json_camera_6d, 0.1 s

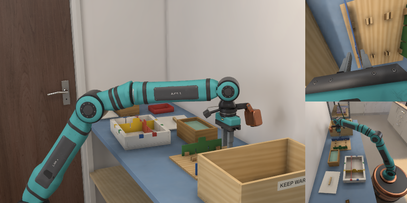R 292 168 1664, 3 97 25, -39 -22 90, 27. Base. Camera 703, -3 -97 -25
{"arm": {"position": [0.292, 0.168, 1.664], "rotation": [-0.922, 0.121, -0.367, -0.386, -0.222, 0.896], "gripper": 0.027}, "base": [0.000, 0.000, 0.000]}

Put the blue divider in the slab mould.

{"arm": {"position": [0.292, 0.181, 1.668], "rotation": [-0.923, 0.121, -0.366, -0.384, -0.223, 0.896], "gripper": 0.027}, "base": [0.000, 0.000, 0.000]}
